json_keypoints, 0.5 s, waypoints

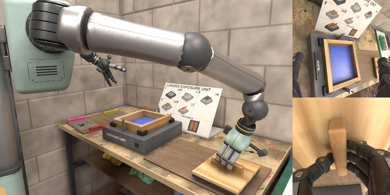R 602 -363 74, -9 34 -94, -97 -25 0, 16, tips 0 -19 144, 23 14 147, 0 15 146, -23 15 146. L 479 341 345, 72 -33 -61, 7 -84 54, 126, tips 0 76 145, 23 -102 129, 0 -74 146, -23 -103 129. Base. Camera -4 -828 477, 49 85 -21, 87 -50 -2
{"right": {"points": [612.5, -403.1, 186.1, 619.5, -358.2, 73.5, 584.8, -367.1, 73.6], "thumb": [0.0, -18.8, 144.1], "index": [23.0, 14.5, 146.9], "middle": [0.0, 14.7, 146.3], "ring": [-23.0, 14.8, 146.2]}, "left": {"points": [392.5, 381.0, 417.7, 484.4, 280.1, 384.0, 473.8, 402.7, 305.2], "thumb": [0.0, 75.9, 144.9], "index": [23.0, -102.3, 129.2], "middle": [0.0, -73.9, 146.3], "ring": [-23.0, -102.6, 129.2]}, "base": [0.0, 0.0, 0.000]}

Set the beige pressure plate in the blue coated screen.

{"right": {"points": [605.7, -224.1, 284.5, 603.4, -181.2, 172.0, 583.0, -187.2, 172.1], "thumb": [0.0, 10.2, 128.8], "index": [23.0, -3.5, 139.7], "middle": [0.0, -0.3, 140.3], "ring": [-23.0, -0.3, 140.2]}, "left": {"points": [391.7, 381.2, 418.0, 483.6, 280.6, 384.2, 473.0, 402.7, 305.6], "thumb": [0.0, 75.9, 144.6], "index": [23.0, -102.2, 129.3], "middle": [0.0, -73.4, 146.3], "ring": [-23.0, -102.0, 129.7]}, "base": [-0.1, 0.0, -0.001]}
